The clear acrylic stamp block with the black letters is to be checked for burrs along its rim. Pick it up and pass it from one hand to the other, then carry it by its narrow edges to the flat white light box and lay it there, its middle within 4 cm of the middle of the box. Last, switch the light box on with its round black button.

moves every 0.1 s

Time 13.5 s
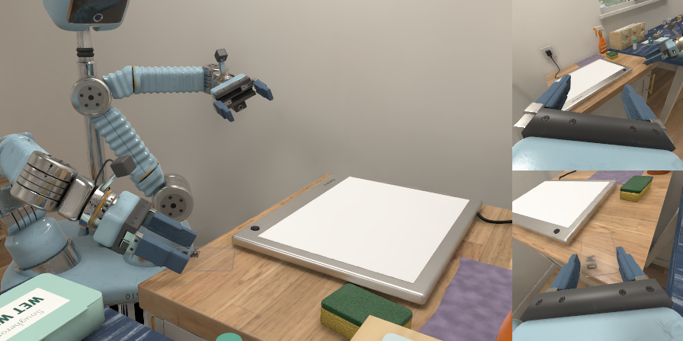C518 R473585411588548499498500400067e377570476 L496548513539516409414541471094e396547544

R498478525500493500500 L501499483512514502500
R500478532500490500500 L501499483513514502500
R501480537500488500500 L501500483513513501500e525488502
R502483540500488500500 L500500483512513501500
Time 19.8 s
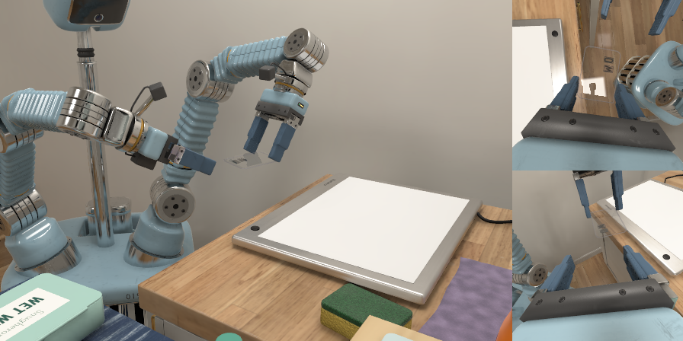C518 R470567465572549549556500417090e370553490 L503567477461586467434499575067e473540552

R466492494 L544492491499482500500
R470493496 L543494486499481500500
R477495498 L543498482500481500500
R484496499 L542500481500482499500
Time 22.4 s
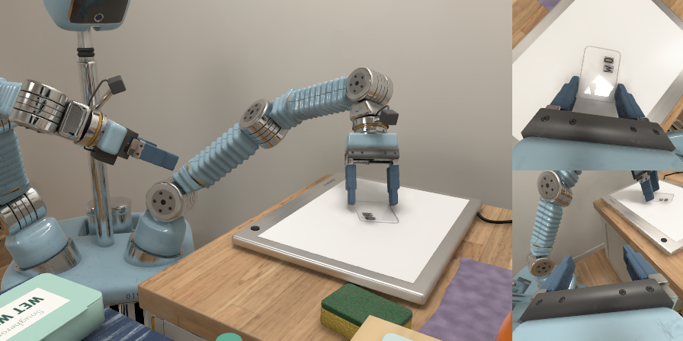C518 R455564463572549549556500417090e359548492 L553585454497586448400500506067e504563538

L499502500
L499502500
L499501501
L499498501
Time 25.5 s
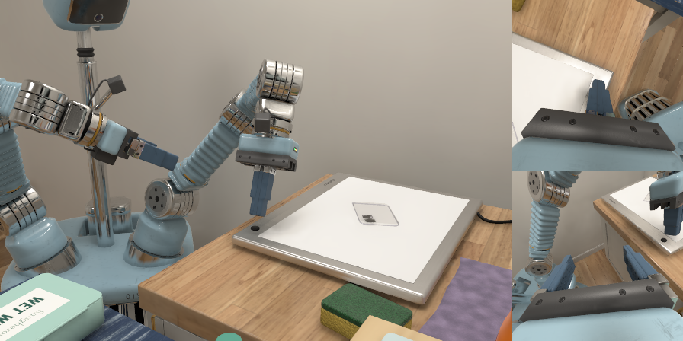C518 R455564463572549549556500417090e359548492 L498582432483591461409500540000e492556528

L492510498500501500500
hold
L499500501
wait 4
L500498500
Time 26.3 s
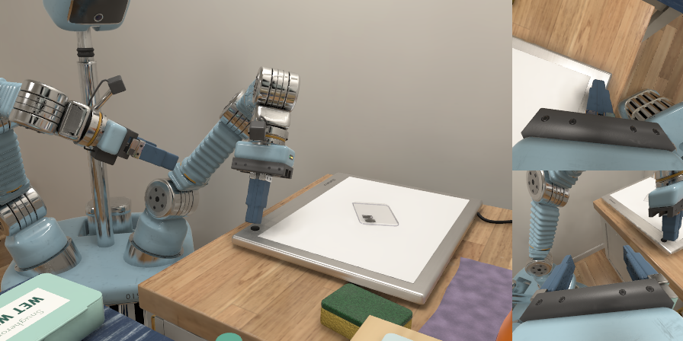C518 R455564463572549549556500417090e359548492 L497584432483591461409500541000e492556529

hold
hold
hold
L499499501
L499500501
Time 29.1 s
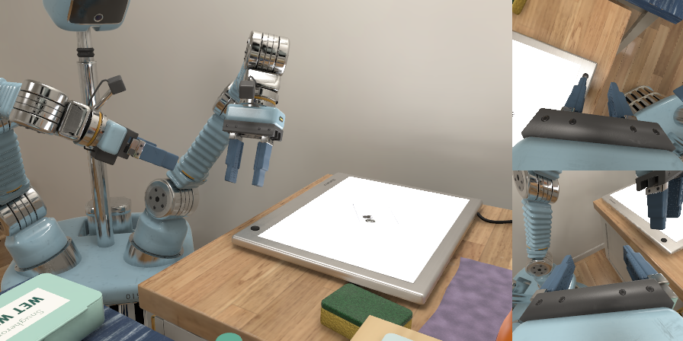C518 R455564463572549549556500417090e359548492 L493568442483591461409500541048e487550534

L491484518500500500532
L493489513
L496494507
hold
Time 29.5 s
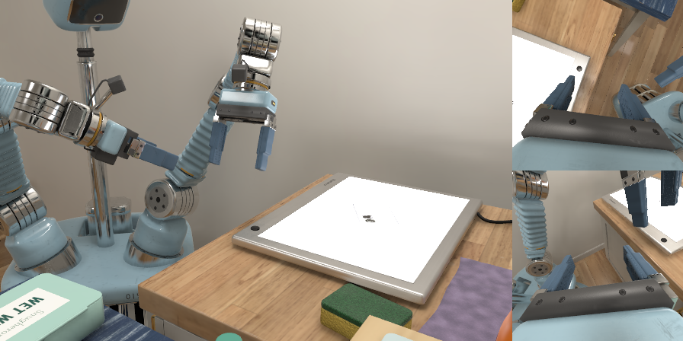C518 R455564463572549549556500417090e359548492 L490564447483591461409500541080e484547539

hold
hold
hold
hold
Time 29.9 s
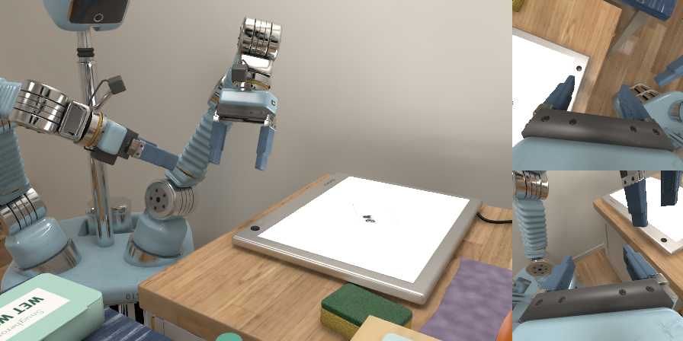C518 R455564463572549549556500417090e359548492 L490564447483591462409500541080e484547539

hold
hold
hold
hold
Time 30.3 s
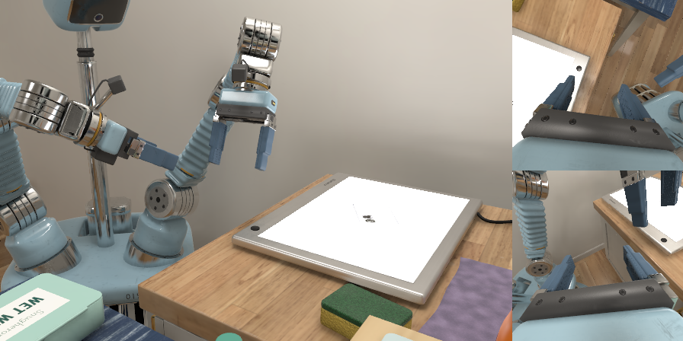C518 R455564463572549549556500417090e359548492 L490564447483591462409500541080e484547539

done
